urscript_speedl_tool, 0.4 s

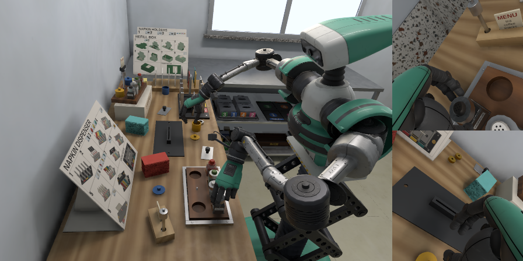R 17 641 1113, 0 100 0, -100 0 -7, 30, tips 15 24 124, 24 69 126, 6 69 125, -10 40 66, -22 39 59. L 126 669 648, -2 100 1, 43 0 90, 41, tips 15 -19 125, 23 -75 125, 6 -75 126, -10 -40 66, -21 -39 60. Base. Camera 751, 4 53 85, 100 -7 0

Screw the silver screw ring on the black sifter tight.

speedl(in_tool([0.000, 0.000, 0.000, 0.00, 0.00, 0.00]), a=5) # right
rq_move(174) # right
set_thumb([0.000, 0.000, 0.000]) # right
set_index([0.000, 0.000, 0.000]) # right
set_middle([0.000, 0.000, 0.000]) # right
set_ring([0.000, 0.000, 0.000]) # right
set_little([0.000, 0.000, 0.000]) # right
speedl(in_tool([0.000, -0.001, -0.005, -0.02, -0.05, 0.04]), a=5) # left
rq_move(204) # left
set_thumb([-0.002, -0.015, 0.000]) # left
set_index([0.000, 0.013, 0.000]) # left
set_middle([0.000, 0.015, 0.000]) # left
set_ring([0.000, 0.000, 0.000]) # left
set_little([0.000, 0.000, 0.000]) # left
set_base([0.000, 0.000, 0.000])
